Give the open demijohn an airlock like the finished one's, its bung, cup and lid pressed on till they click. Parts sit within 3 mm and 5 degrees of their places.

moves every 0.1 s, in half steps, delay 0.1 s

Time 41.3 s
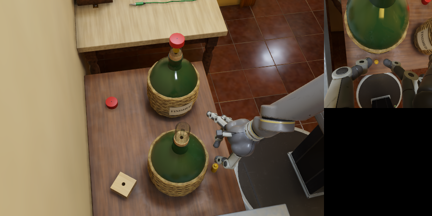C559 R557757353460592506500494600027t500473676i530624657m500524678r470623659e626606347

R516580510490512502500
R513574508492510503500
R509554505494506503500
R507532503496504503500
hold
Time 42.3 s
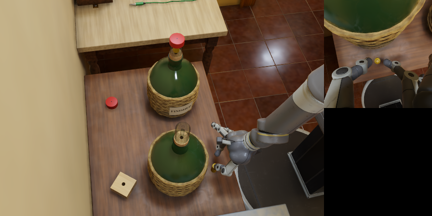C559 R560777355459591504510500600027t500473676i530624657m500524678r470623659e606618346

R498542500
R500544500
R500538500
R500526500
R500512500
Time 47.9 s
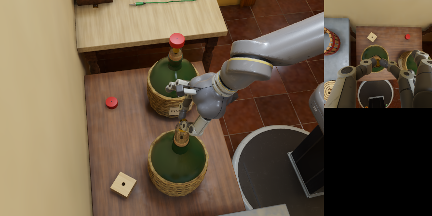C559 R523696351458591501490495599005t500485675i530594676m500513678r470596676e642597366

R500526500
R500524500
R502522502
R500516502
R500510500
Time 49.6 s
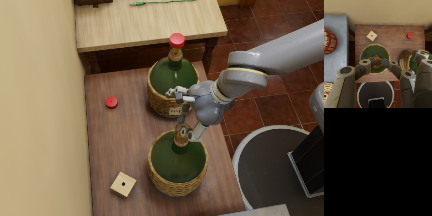C559 R523703351458591501490494599016t500481675i530598675m500520678r470599674e640598364

Rt500486501i500517490r500520488
Rt500494501i500516489r500516489
Rt500501500i500513490m500501500r500510492
Ri500509492
Rr500503497
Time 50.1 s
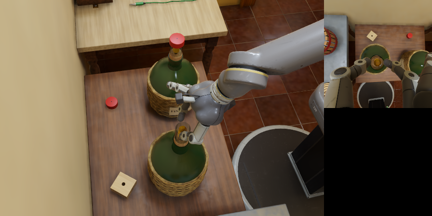C559 R523703351458591501490495599031t500471676i530622659m500525678r470622660e640598364

Ri500503498r500504497
hold
R498498500t500496500m500505500
R488486502500502500500t500488500m500513500r500501499
R474478504500504500500t500483500m500518500e486502498
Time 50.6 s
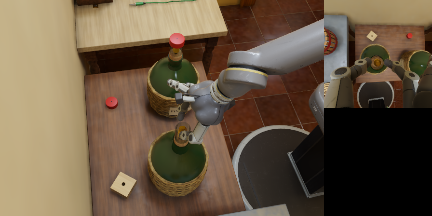C559 R522702351458591501491495599039t500468676i530625657m500530678r470625657e640598364

R447500508498510500500
R422532516496514501500
R412554521496514501500
R416560531496514503500
R423562542497514505500
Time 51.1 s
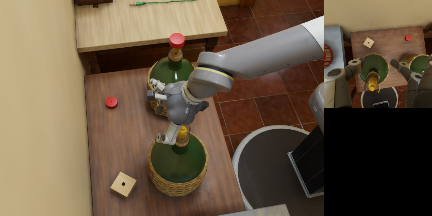C559 R502710356459591504502497600066t500455676i530625657m500544678r470625657e620606355

R431566549499512504500
R437568554499510504500
R442570559499510504500
R447570565499510504500
R451570566499510504500
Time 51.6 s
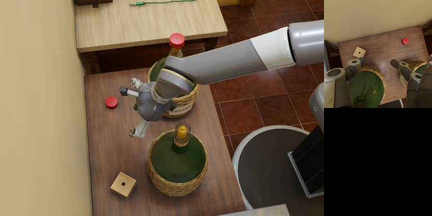C559 R485730371458590507513498599066t500454676i530625657m500544678r470625657e600619356

R456570569499510504500
R456572571499510504500
R458572571499510504500
R462572571501512504500
R464570572501512504500
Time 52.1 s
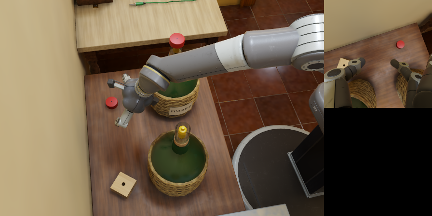C559 R473749391457590511523500597066t500454676i530625657m500544678r470625657e584634363

R467570574499514504500
R467572576499514504500
R467572574501514504500
R467570574500516502500
R467568576500516502500
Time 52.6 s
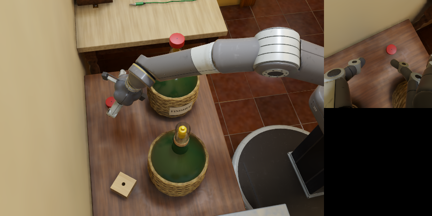C559 R464769411458589516537501593066t500454676i530625657m500544678r470625657e571654372

R469566574502516502500
R472562569502516502500
R478548552500512502500
R485532537500508502500
R493514517502504502500
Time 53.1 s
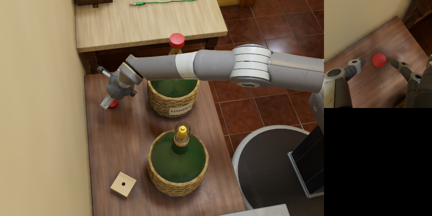C559 R457784427460589521548501588066t500454676i530625657m500544678r470625657e565675380

hold
R498498500
R500498500500500500500
R500500500
hold
R500502500
R500514500
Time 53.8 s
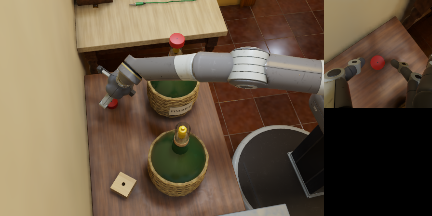C559 R457785428460589522548500588066t500454676i530625657m500544678r470625657e565676380

R500530500
R502544500
R502548498
R502538498
R502526500
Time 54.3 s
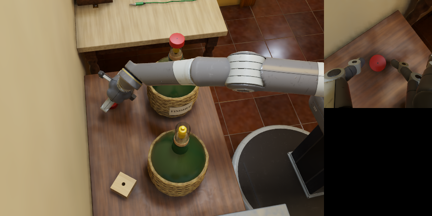C559 R457795427461589522548500588066t500454676i530625657m500544678r470625657e564684381

R502514500
hold
hold
hold
hold
Rt500504500m500496500
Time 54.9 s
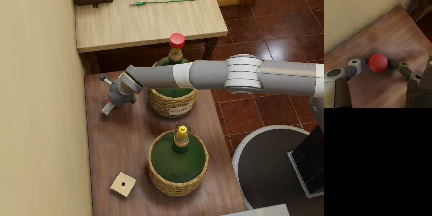C559 R457797427460589522548500588065t500455676i530625657m500543678r470625657e564685381

Rt500505500m500495500
Rt500505500m500495500
Rt500505500m500495500
Rt500505500m500495500
Rt500505500m500495500
Rt500505500m500494500
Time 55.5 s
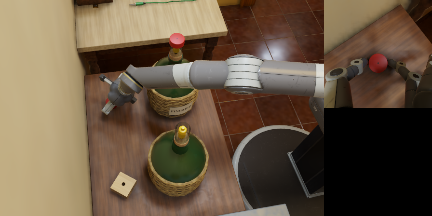C559 R457797427460589522548500588050t500462676i530625657m500536678r470625657e564685381

Rt500505500m500494500
Rt500501500m500498499
Rt500510497i500497502m500483495r500496503
Rt500521494i500494505m500467488r500493506
Rt500529490i500493506m500458482r500492506
R500496500i500492506r500492506
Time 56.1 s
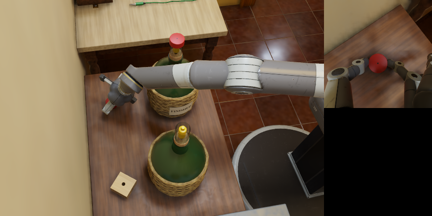C559 R457797427460589522548500588043t500465676i530620660m500531677r470620661e564685381

R500478498t500530489i500492506m500459482r500492506
R503454493t500529490i500492506r500492505
R510432474502496500500i500492505r500492505
R517418455502492498500i500492505m500458482r500492505
R521414440501488496500i500492505r500492505e523406466
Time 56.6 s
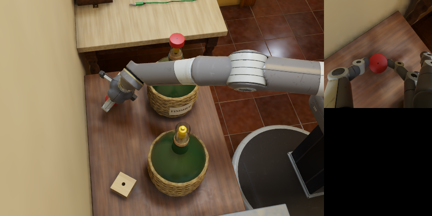C559 R458786423459589522546500589042t500466675i530608670m500531677r470607669e566671376

R525416436501486496500i500492505r500492505
R529418435502486498500r500492504
R530418433502486498500
R530416435499486496500
R529416437499486496500r500498501
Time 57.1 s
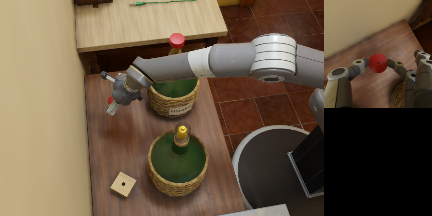C559 R466763406458589518534498594042t500466675i530599675m500531677r470597675e576646367

R531416439500486498500
R533418438498484498500
R535416440498484498500
R535418440498484498500
R537418438498484498500
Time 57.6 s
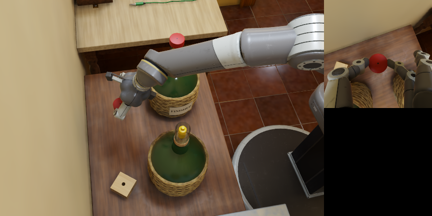C559 R475739389456589511521499598042t500466675i530599675m500531677r470595676e590627362

R541420439500486498500
R545422438500486498500
R549424436500484498500
R553428439500484498500
R560434440498486500500
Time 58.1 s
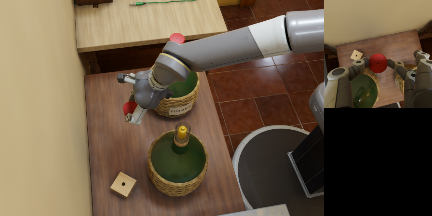C559 R488718372455589504506499600042t500466675i530599675m500531677r470595676e609612360

R565440437498486500500
R569444437500486498500
R570450441500488498500
R567456447500490500500
R553466460500492498500
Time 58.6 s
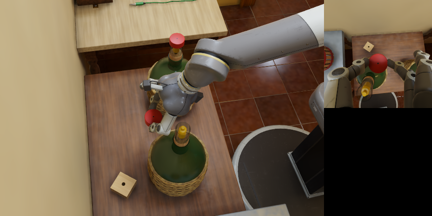C559 R506703356454589497494500600042t500466675i530599675m500531677r470595676e630601362

R536478470500494498500
R518492485500496498500
R505496495
hold
R498500500
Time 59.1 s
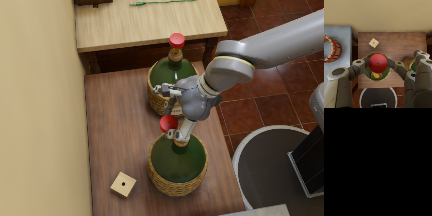C559 R513698350455589496490500600042t500466675i530599675m500531677r470595676e635599364

R500500500
R512500500
R525500502498500498500
R533500503
R535502503498500498500
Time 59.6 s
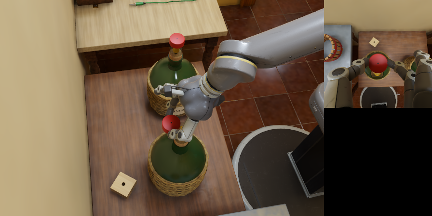C559 R516699351455589495490501600042t500466675i530599675m500531677r470595676e638598366

R533508503497500496500
R527512502
R514514502498500498500
R506516499
R500518500
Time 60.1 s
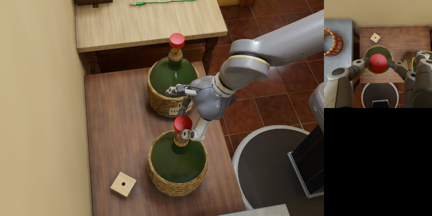C559 R523701351457590493490503599042t500466675i530599675m500531677r470595676e641597368

R500520500
R502518500
R502516500
R500516500
R500520500
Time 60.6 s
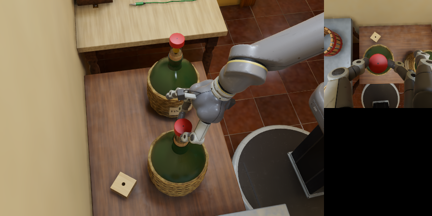C559 R523706351457590493490503599040t500467675i530599675m500530677r470595676e640597367

R500516498
Rt500528490m500460484
hold
hold
R500512498
